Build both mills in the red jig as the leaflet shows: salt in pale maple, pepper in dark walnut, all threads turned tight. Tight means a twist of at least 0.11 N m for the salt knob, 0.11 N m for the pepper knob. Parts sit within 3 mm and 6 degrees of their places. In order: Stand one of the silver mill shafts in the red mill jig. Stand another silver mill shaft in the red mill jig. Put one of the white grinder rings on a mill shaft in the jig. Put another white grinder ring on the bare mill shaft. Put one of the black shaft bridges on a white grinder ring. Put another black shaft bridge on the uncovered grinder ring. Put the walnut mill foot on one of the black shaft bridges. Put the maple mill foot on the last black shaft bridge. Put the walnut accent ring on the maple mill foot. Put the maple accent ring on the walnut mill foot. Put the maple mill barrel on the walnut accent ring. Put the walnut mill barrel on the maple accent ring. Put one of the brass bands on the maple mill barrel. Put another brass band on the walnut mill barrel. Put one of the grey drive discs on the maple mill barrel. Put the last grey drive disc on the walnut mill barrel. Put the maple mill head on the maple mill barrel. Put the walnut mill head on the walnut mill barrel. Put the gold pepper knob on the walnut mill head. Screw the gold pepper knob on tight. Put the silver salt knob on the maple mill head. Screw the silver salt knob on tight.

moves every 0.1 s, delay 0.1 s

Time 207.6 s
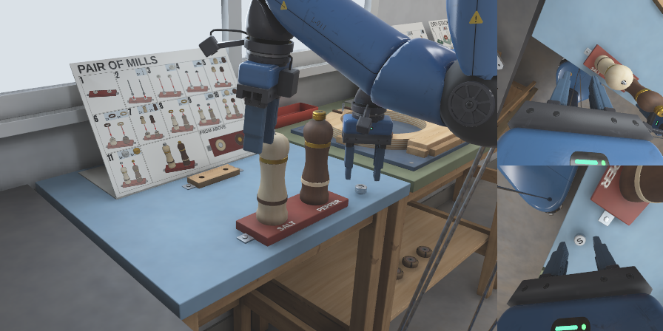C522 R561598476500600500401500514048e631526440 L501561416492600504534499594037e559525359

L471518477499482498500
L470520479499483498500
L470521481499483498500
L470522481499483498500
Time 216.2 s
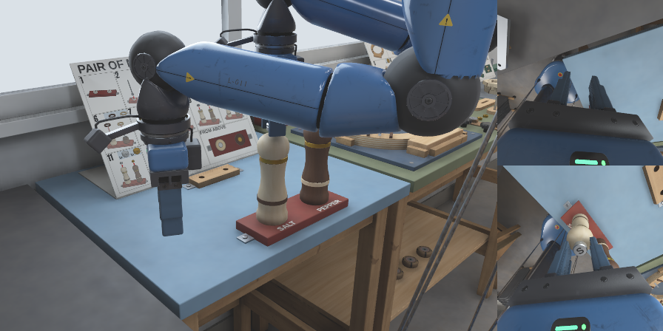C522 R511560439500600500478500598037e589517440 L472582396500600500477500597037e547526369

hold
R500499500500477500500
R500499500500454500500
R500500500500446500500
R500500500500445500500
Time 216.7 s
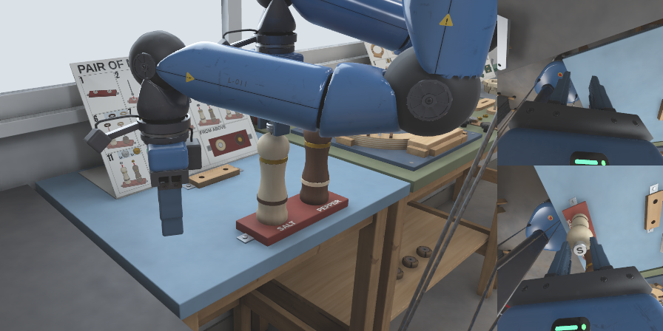C522 R511560439500600500431500572037e589517440 L472582396500600500477500597037e547526369

R500500500500445500500
R500499500500445500500
R501500500500445500500
R501500500500445500500
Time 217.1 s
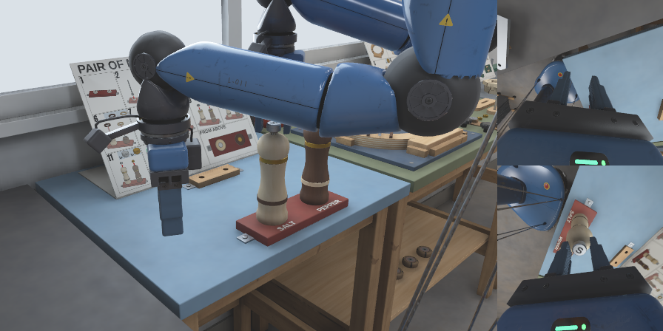C522 R511560439500600500400500497037e589517440 L472582396500600500477500597037e547526369

R500500500500445500500
R500500500500446500500
R500500500500446500500
R500499500500445499500
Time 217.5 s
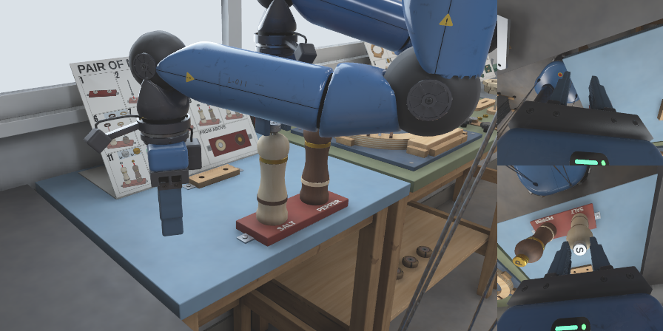C522 R511560439500600500435500424037e589517440 L472582396500600500477500597037e547526369

R500499500500445499500
R500500500500445500500
R500500500500445500500
R500500500500445500500
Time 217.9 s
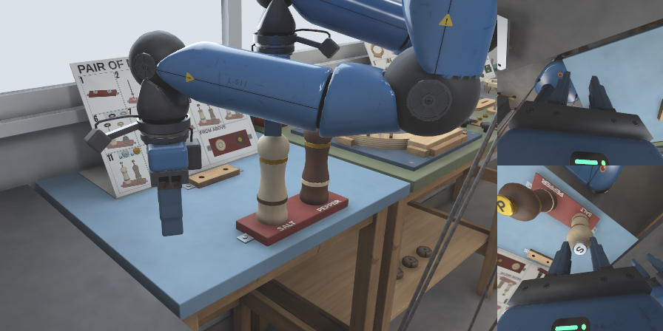C522 R511560439500600500513500401037e589517440 L472582396500600500477500597037e547526369

R500500499500446500500
R501500499500446500500
R501499500500445500500
R500499500500445500500
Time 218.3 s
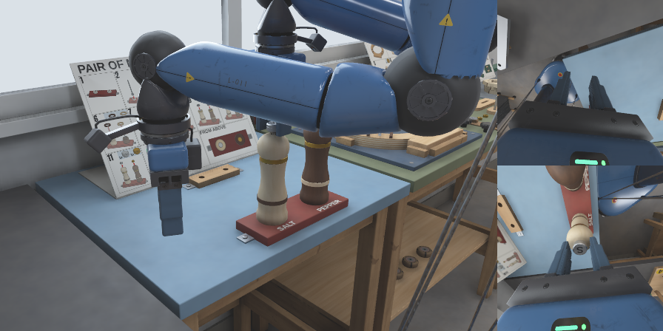C522 R511560439500600500582500443037e589517440 L472582396500600500477500597037e547526369

R500500500500446500500
R500500500500445500500
R500500500500445500500
R500500500500445500500
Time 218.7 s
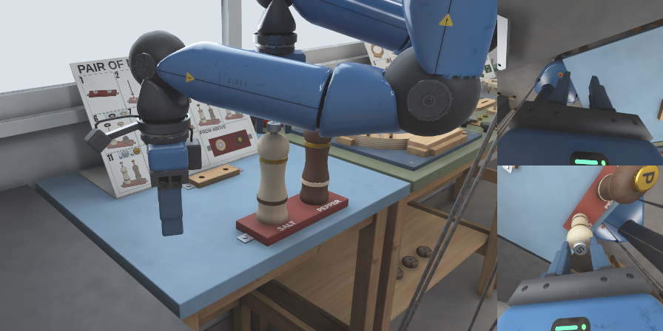C522 R511560439500600500597500522037e589517440 L472582396500600500477500597037e547526369

R500500500500445500500
R500499500500446500500
R500499500500446500500
R500500500500449500478
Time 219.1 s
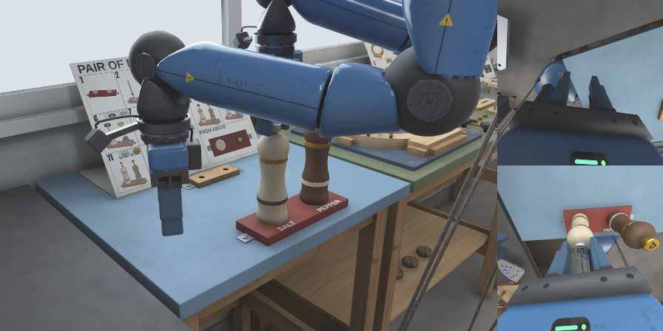C522 R511560439500600500549500587037e589517440 L472582396500600500477500597037e547526369

R500500500500466500500
R500500500500486500500
hold
hold
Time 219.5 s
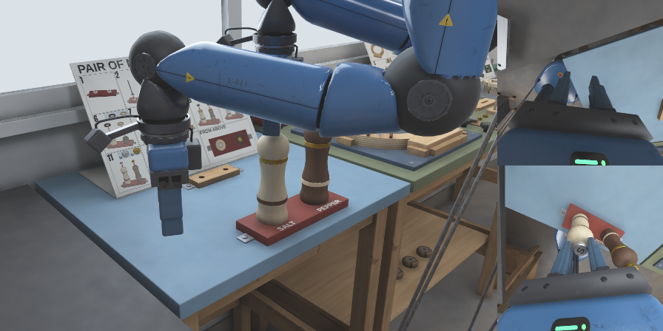C522 R511560439500600500520500598024e589517440 L472582396500600500477500597037e547526369

hold
R501499500500523500500
R501499500500546501500
R500499500500554501500
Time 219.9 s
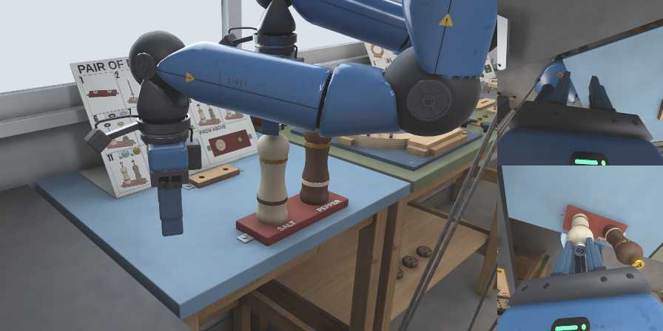C522 R511560439500600500552500585024e589517440 L472582396500600500477500597037e547526369

R500499500500554500500
R500499500500554500500
R500499500500555500500
R500499499500555500500
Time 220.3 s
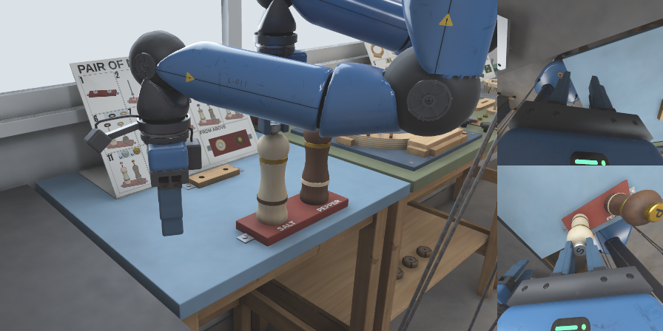C522 R511560439500600500598500519024e589517440 L472582396500600500477500597037e547526369

R500499499500554500500
R500499500500554501500
R500500500500555501500
R500500500500555500500
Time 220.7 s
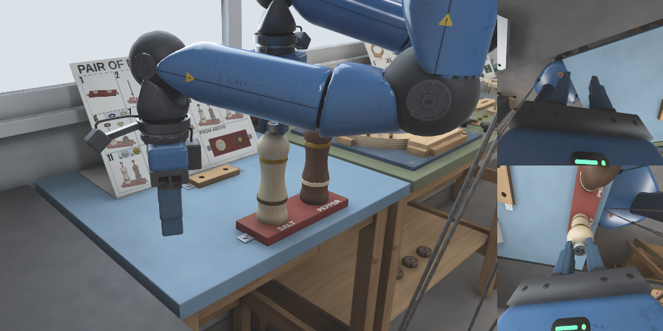C522 R511560439500600500580500441024e589517440 L472582396500600500477500597037e547526369

R500500500500555500500
R500500500500555500500
R500500500500555500500
R500499500500555500500
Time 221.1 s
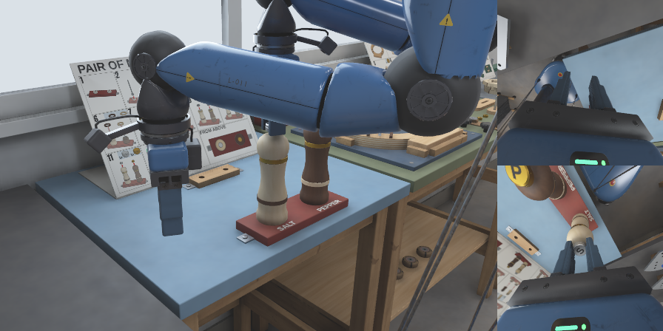C522 R511560439500600501510500400024e589517440 L472582396500600500477500597037e547526369

R500499500500554501500
R500499500500554501500
R500500500500555500500
R500500500499555500500
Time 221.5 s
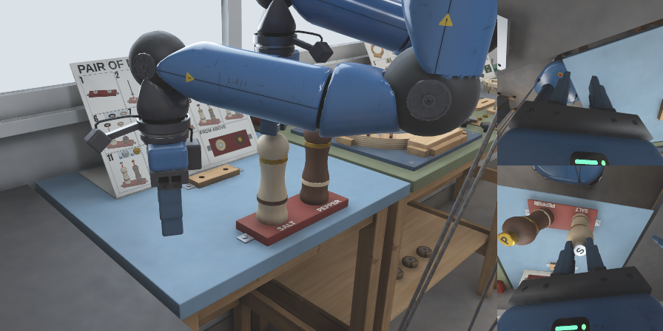C522 R511560439500600501433501426024e589517440 L472582396500600500477500597037e547526369

R501499500500554501500
R500499500500555501500
R500500500500555500500
R500500500500555500500
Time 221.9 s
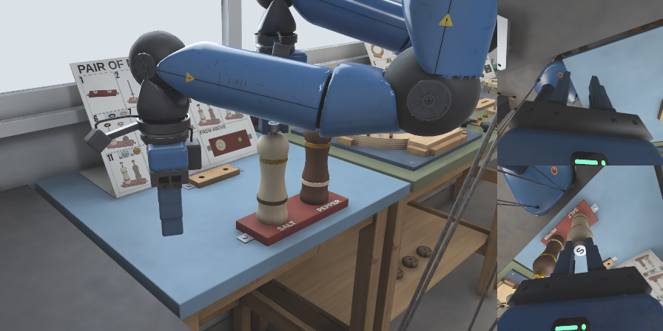C522 R511560439500600500400500499024e589517440 L472582396500600500477500597037e547526369

R500500499500555501500
R500500499500555501500
R500500500500554500500
R500499500500554500500
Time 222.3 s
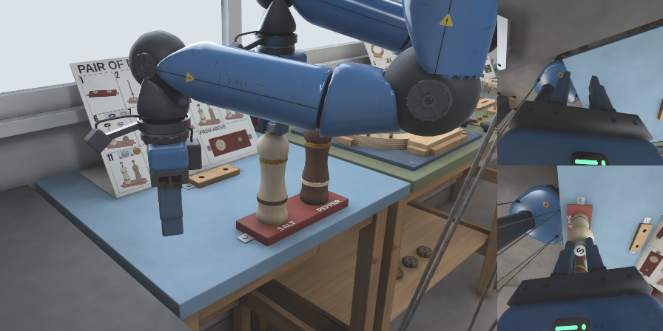C522 R511560439500600500432500573024e589517440 L472582396500600500477500597037e547526369

R500499500500551500513
R500499500500534500500
R501499500500514500500
hold
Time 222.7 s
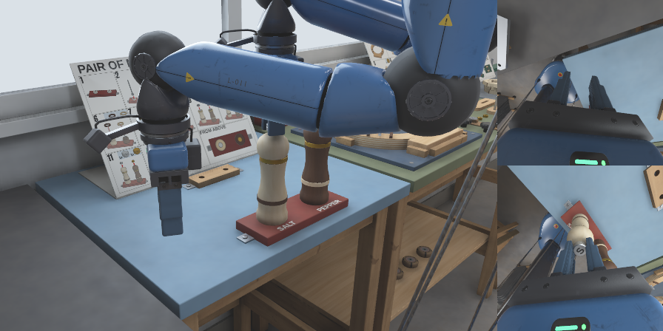C522 R511560439500600500477500597024e589517440 L472582396500600500477500597037e547526369

hold
R500500500500500500500
hold
hold
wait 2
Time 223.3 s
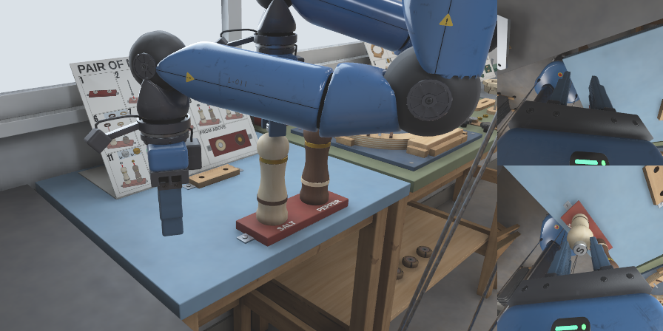C522 R511560439500600500478500597037e589517440 L472582396500600500477500597037e547526369

hold
R500500500500477500500
R500500500500454500500
R500500500500446500500
R500499500500445500500
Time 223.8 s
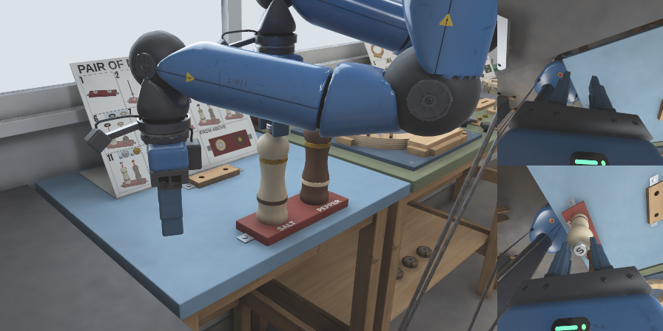C522 R511560439500600500438500578037e589517440 L472582396500600500477500597037e547526369

R501499500500445500500
R501500500500446500500
R500500500500446500500
R500500500500445500500
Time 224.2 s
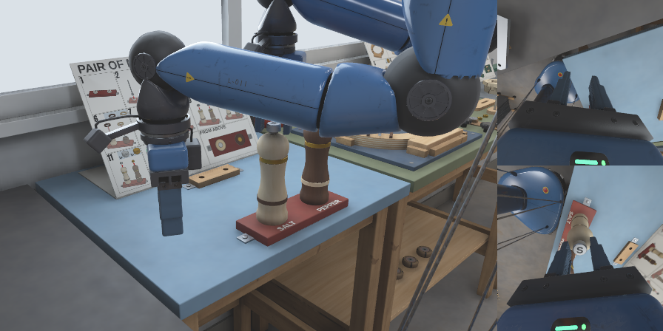C522 R511560439500600500400500507037e589517440 L472582396500600500477500597037e547526369

R500500500500445500500
R500500500500445499500
R500500500500445499500
R500499499500446500500
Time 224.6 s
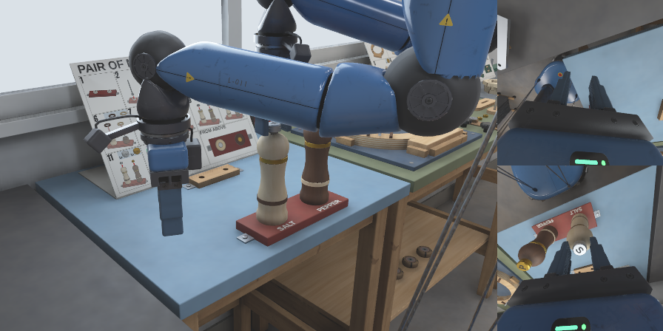C522 R511560439500600500428500430037e589517440 L472582396500600500477500597037e547526369

R500499500500446500500
R501500500500445500500
R501500500500445500500
R500500500500445500500
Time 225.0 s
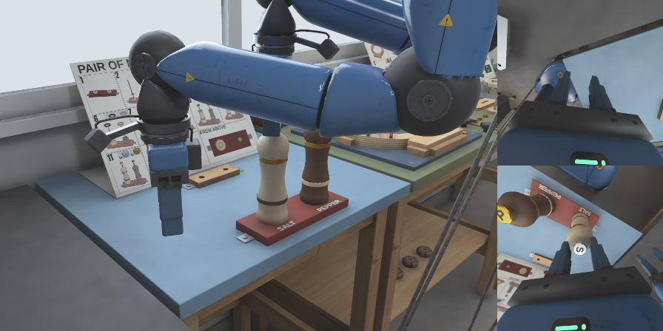C522 R511560439500600500503500400037e589517440 L472582396500600500477500597037e547526369

R500500500500446500500
R500500500500446500500
R500499500500445500500
R500499500500445500500
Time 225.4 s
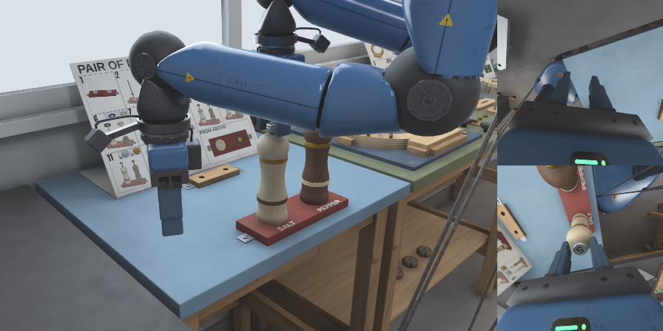C522 R511560439500600500576500435037e589517440 L472582396500600500477500597037e547526369

R500500500500446500500
R500500500500446500500
R500500500500445500500
R500500500500445500500
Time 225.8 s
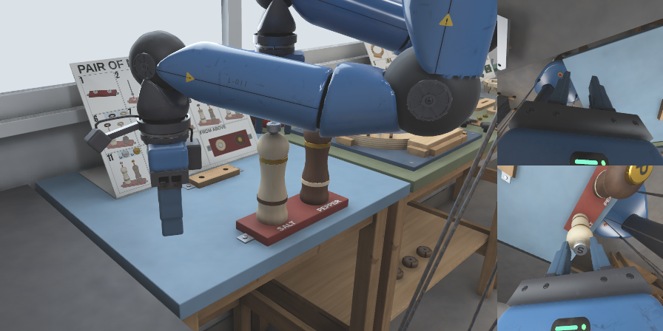C522 R511560439500600500599500512037e589517440 L472582396500600500477500597037e547526369

R500499500500446500500
R500499500500445500500
R500500499500445501500
R500500499500449501477
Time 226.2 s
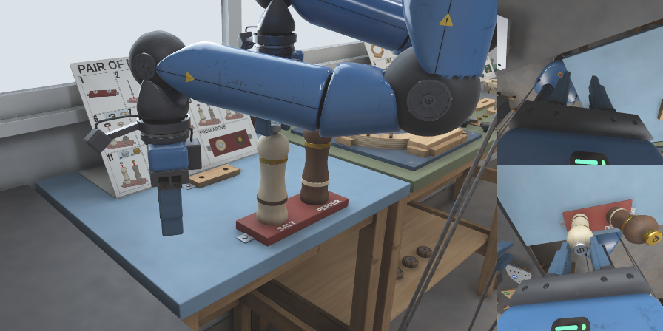C522 R511560439500600500558500582037e589517440 L472582396500600500477500597037e547526369

R501500500500467500500
R501500500500486500500
hold
hold
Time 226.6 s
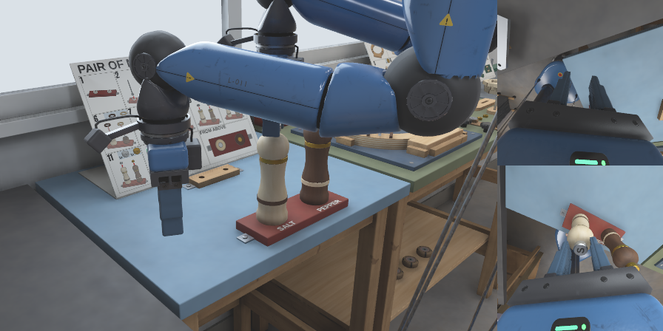C522 R511560439500600500520500598028e589517440 L472582396500600500477500597037e547526369

hold
hold
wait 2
R500500500500523500500
R500500500500546500500
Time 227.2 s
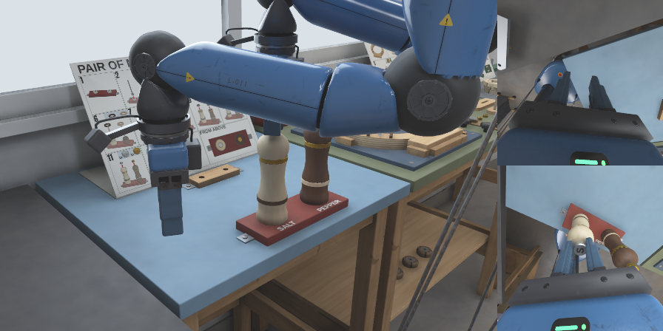C522 R511560439500600500524500597024e589517440 L472582396500600500477500597037e547526369

R500500500500554500500
R500500500500554500500
R500500500500555500500
R500500500500555500500
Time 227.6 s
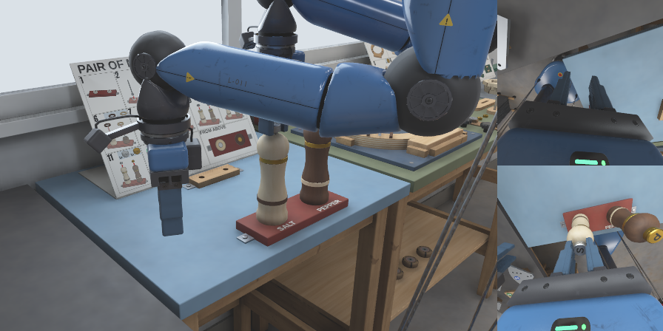C522 R511560439500600500587500549024e589517440 L472582396500600500477500597037e547526369

R500500500499554500500
R500500500499555500500
R500500500500555500500
R500500500500555500500
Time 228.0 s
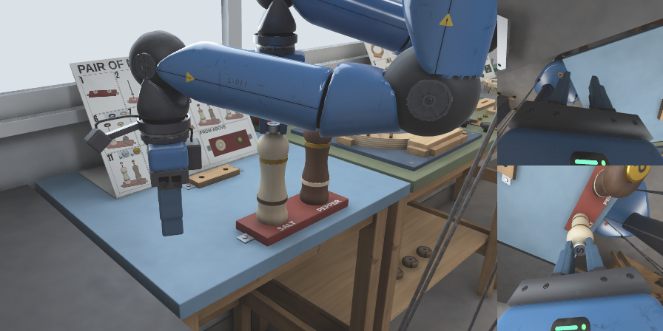C522 R511560439500600500595500468024e589517440 L472582396500600500477500597037e547526369

R500500500500555500500
R500500500500554500500
R500500500500554500500
R500500500500555500500
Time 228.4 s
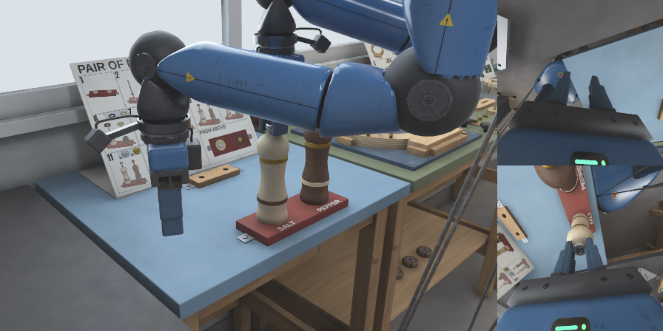C522 R511560439500600500540500409024e589517440 L472582396500600500477500597037e547526369

R500500500500555500500
R500500500500555500500
R500500500500555501500
R500500500500555501500
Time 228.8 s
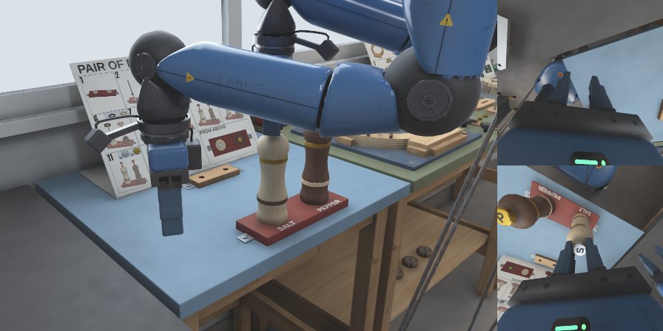C522 R511561439500600501459501409024e589517440 L472582396500600500477500597037e547526369

R500500500499555500500
R500500499499554500500
R500500499500554500500
R500500500500555501500
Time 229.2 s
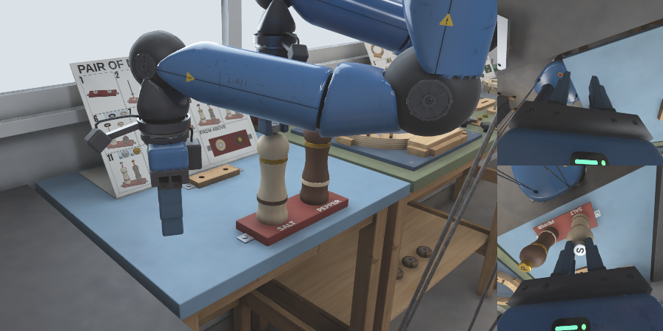C522 R511561439501600500405501468024e589517440 L472582396500600500477500597037e547526369

R500499500500555501500
R500499500500555500500
R500499500500555500500
R500500500500555500500
